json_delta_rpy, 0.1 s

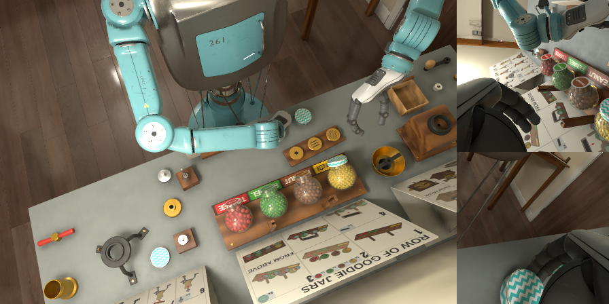R 354 57 866, 0 -1 -100, -52 85 -1, 49, tips 15 13 124, 22 78 125, 4 77 125. L 513 210 1108, 64 -3 -77, 4 100 0, 44, tips 15 -17 124, 21 -76 125, 4 -77 125. Base. Camera 716 -198 1853, -34 8 -94, 37 93 -6

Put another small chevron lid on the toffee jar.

{"right": {"position": {"x": 5.2, "y": -12.8, "z": 7.6}, "rotation": {"roll": -0.8, "pitch": -2.4, "yaw": 4.8}, "grip": 0.36}, "left": {"position": {"x": 2.9, "y": -17.4, "z": -6.0}, "rotation": {"roll": -1.1, "pitch": 1.5, "yaw": -0.1}, "grip": 0.47}}
